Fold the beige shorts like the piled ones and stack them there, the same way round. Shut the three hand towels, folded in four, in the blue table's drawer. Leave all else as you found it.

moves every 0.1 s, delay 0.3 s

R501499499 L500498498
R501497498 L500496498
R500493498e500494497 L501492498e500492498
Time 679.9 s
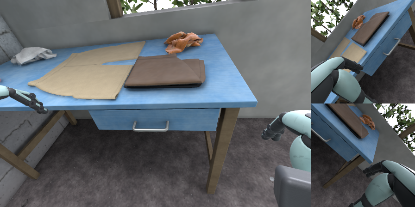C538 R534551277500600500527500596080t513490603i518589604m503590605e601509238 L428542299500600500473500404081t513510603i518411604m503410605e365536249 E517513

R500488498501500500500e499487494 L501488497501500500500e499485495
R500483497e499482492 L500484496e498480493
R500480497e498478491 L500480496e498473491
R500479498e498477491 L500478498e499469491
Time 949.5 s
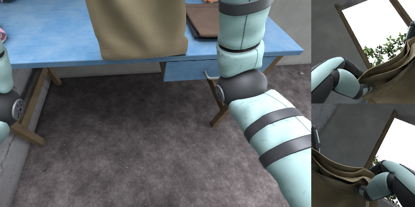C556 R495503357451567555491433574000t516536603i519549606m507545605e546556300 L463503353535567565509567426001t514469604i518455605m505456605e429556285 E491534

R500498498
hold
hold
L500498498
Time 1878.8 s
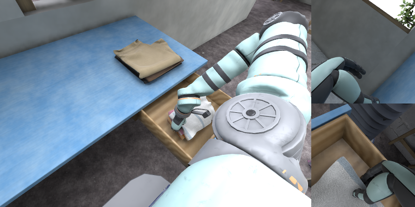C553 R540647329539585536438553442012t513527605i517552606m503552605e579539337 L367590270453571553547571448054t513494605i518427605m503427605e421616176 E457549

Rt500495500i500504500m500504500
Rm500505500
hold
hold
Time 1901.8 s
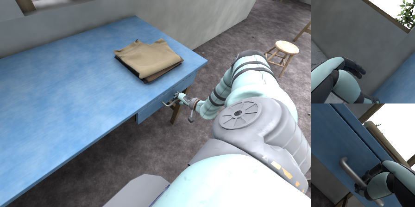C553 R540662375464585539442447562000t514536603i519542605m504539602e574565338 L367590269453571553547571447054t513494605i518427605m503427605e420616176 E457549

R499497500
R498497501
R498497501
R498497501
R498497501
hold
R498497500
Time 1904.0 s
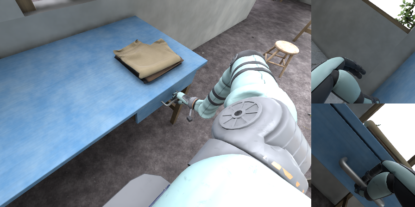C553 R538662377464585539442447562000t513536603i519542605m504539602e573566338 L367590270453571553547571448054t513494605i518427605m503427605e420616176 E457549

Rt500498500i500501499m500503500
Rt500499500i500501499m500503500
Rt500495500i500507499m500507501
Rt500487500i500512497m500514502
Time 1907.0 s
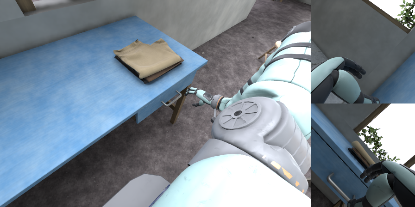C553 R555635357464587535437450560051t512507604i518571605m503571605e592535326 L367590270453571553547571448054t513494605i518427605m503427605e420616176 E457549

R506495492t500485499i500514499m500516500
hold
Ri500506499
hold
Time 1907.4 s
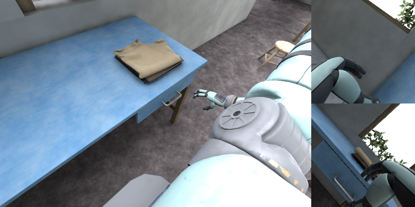C553 R562630350464588530432453556069t512499604i518581605m503580605e594530322 L367590270453571553547571448054t513494605i518427605m503427605e420616176 E457549

hold
hold
hold
hold
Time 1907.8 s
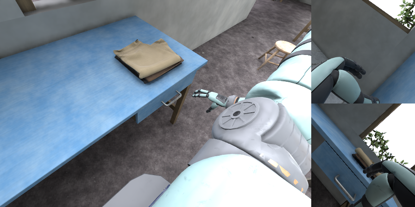C553 R562630349464588530432453556080t512489603i518589604m503590605e594530322 L367590270453571553547571448054t513494605i518427605m503427605e420616176 E457549

hold
hold
hold
hold
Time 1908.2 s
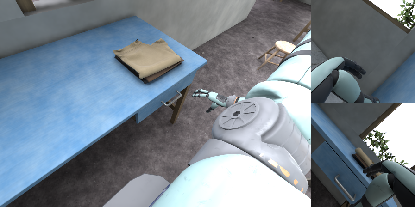C553 R562630349464588530432453556080t512489603i518589604m503590605e594530322 L367590270453571553547571448054t513494605i518427605m503427605e420616176 E457549

hold
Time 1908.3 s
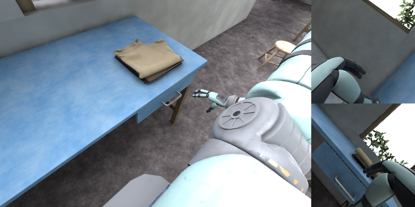C553 R562630349464588530432453556080t512489603i518589604m503590605e594530322 L367590270453571553547571447054t513494605i518427605m503427605e420616176 E457549

hold
hold
hold
hold
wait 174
done
